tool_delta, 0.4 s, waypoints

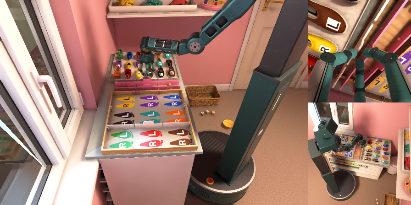R -48 676 1085, -1 100 1, 5 1 -100, 14, tips 0 -15 152, 13 8 152, -13 8 153. Base. Camera 758, 0 65 76, 100 1 0

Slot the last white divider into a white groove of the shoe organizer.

R498500523500500499501t500501500i499500500m502499500 B500500501
